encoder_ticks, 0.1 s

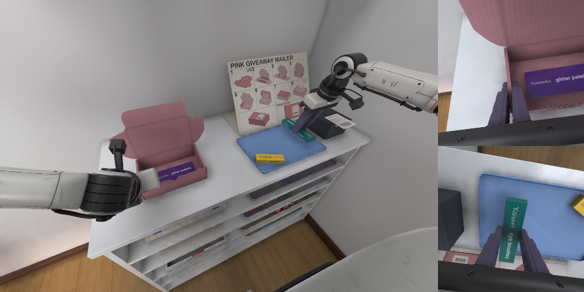R joints 96 74 -94 79 -89 77 2, 518 -529 65, 26 1 -97, -4 100 0, 35. L joints 110 19 -125 119 -130 67 -65, 511 81 29, 65 2 -76, 3 -100 0, 6. Torso joints 274. Base. Head -22 42. Camera 147 -31 450, 69 -28 -67, -37 -93 0
3136,2895,976,2944,1035,2919,2068,35,3300,2266,622,3399,570,2816,1314,6,274,0,0,2048,1797,2527

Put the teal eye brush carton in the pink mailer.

3136,2894,975,2942,1035,2918,2067,30,3298,2267,622,3394,577,2809,1307,2,274,0,0,2048,1797,2527
